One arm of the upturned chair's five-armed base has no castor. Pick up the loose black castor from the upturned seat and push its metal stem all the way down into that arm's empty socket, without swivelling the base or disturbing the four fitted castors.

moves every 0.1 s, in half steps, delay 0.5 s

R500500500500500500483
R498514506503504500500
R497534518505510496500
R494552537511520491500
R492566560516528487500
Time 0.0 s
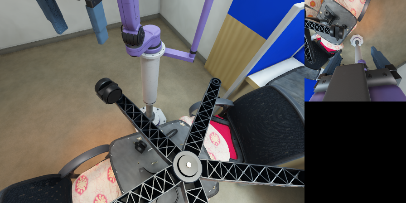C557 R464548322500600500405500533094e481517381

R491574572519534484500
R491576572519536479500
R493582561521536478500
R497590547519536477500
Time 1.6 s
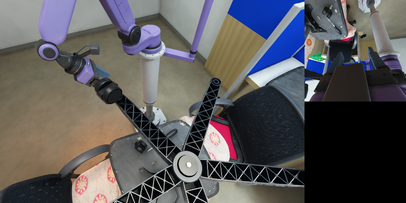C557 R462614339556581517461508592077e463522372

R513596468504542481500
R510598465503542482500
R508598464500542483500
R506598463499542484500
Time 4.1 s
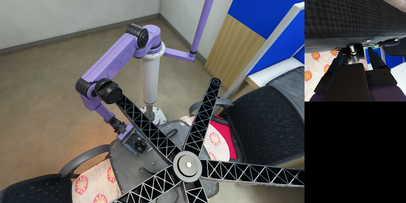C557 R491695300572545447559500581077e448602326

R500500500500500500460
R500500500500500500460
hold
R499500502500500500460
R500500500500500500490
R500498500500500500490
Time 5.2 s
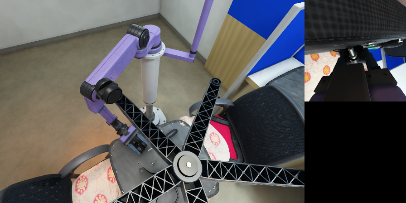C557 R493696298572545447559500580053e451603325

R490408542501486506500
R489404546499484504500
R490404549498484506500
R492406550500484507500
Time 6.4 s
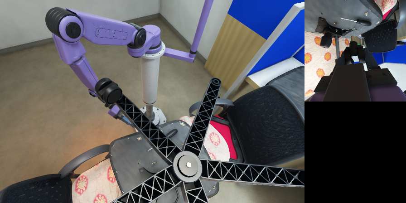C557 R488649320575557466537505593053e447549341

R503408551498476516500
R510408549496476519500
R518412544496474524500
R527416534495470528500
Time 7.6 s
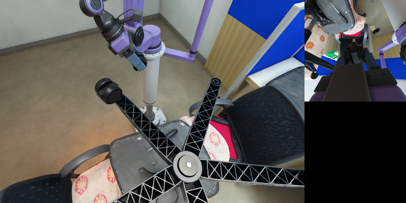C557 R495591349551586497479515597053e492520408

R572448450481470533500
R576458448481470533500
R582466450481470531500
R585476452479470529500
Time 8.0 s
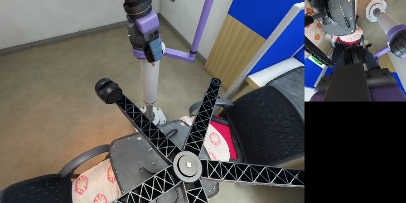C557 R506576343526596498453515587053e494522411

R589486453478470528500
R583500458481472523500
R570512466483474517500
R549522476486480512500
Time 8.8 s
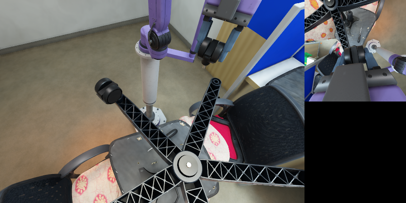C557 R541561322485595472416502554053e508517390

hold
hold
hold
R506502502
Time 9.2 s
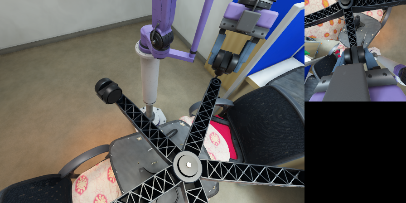C557 R549567318481591463410500544053e512517387

R510506502
R510508502
R509510501
R506510502
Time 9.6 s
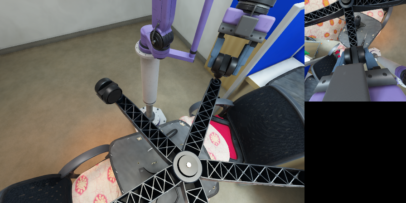C557 R549568318482591462410500543053e512517387

R502510501
R500508500
R500506500
hold
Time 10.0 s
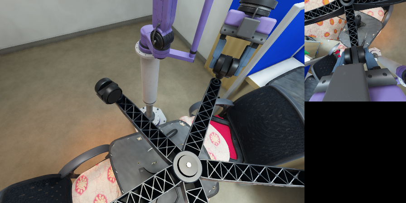C557 R551570318482591462410500543053e513517387

hold
hold
R500502503
R500504507
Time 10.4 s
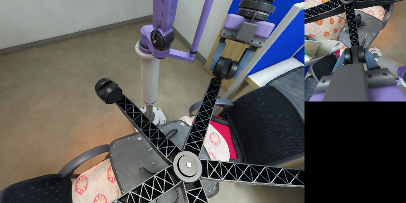C557 R552572318482591462410500543053e513517387

R504506512
R507508515
R507512515
R506514512
R504516508
R503516507
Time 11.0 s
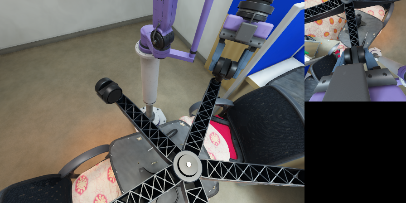C557 R552572319482591462410500543053e513517387

R500516503
R500514500
R498516499
R498520499502500501500
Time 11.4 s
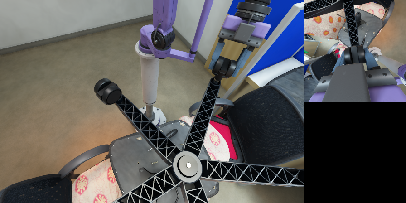C557 R553574322482591462410500543053e513517388

R497522498
R495524497
hold
hold
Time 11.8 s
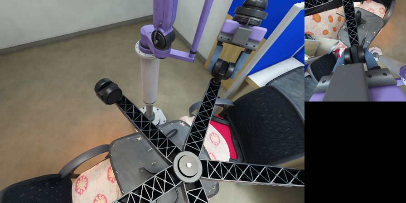C557 R554577323482590461410501543053e513517388

R495514497
R495504497
R496500499
R497496500
hold
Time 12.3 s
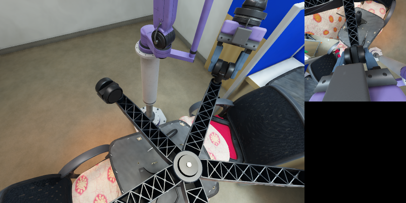C557 R554577323482590460410501543053e513517388

hold
hold
hold
hold
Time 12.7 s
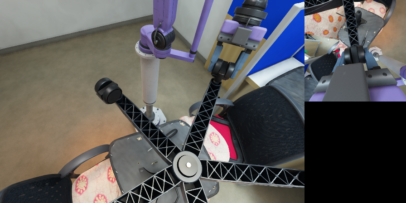C557 R554577322483591461410501543053e513517388

R498496499500500503540
hold
R498498496
hold
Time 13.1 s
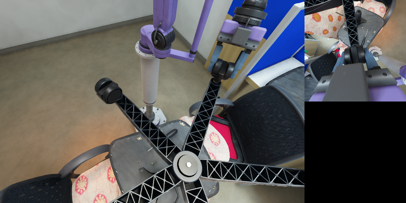C557 R554577323483591462410501543053e513517388

R497500498
R499500502
R502484504
R504464508
R508442513
R510426517
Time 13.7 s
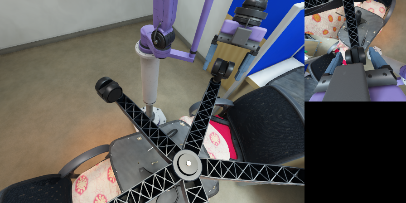C557 R553577322483591462410501543083e513517388

R509422519
R507430517
R505458511
R500486503
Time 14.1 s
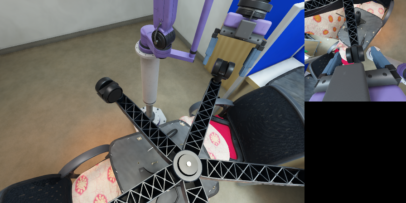C557 R554572324482591462410500543093e513517389

hold
hold
hold
hold
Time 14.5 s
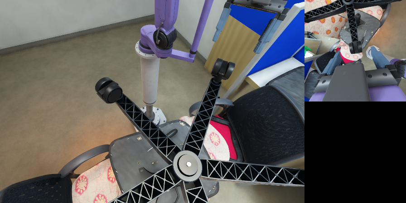C557 R556556328482591462410500543093e514517390

hold
hold
hold
hold
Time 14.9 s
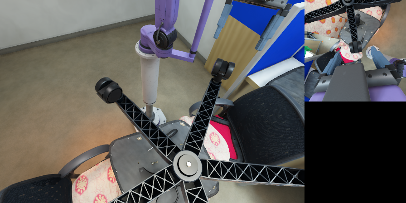C557 R556555328482591462410500543093e514517390

hold
hold
hold
hold
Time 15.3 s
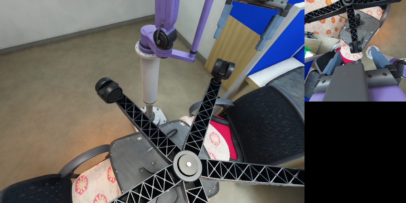C557 R556555328482591462410500543093e514517390

done
